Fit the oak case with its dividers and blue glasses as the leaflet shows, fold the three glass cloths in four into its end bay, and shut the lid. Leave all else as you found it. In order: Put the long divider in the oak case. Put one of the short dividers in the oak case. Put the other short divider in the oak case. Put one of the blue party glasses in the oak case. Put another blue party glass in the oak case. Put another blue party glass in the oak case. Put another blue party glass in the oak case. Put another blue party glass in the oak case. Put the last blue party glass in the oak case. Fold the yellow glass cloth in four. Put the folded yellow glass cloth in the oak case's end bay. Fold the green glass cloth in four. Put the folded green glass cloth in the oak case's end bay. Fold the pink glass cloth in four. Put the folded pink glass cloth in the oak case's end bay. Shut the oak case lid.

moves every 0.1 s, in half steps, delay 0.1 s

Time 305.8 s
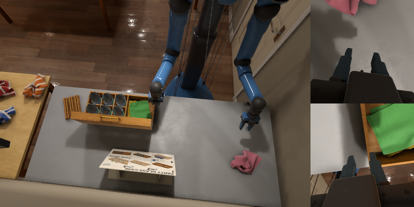C567 R505825387499600500400499505030e529780462 L643822342497594465400500510041e640779441

R574498490499488497504
R569496490501490498500
R562496490500490500500
R549498493500492500500
R537500495501494498500
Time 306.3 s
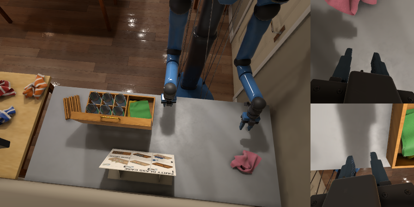C567 R523824384499600500400499495034e531780462 L643822342497594465400500510041e640779441

R524498497499494497500
R514498499
R507500499
hold
hold
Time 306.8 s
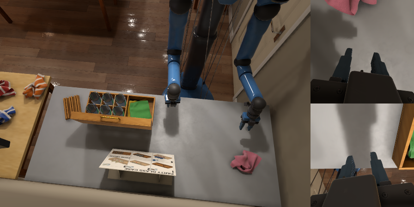C567 R527824384500600500400500493034e531780462 L643822342497594465400500510041e640779441

hold
B504506500
B511516501
B519526501
B525535502
B530541502
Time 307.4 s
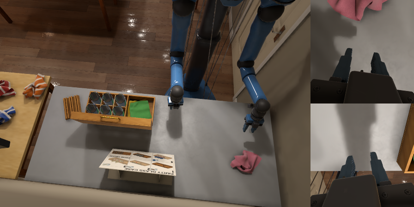C567 R536824376501600499400501492034e541780454 L652821335497594465400501510041e649779433

L508506493502500501500 B532545503
B532544503
L496496503 B530542502
R497498505500500500500 B526535501
B520528501
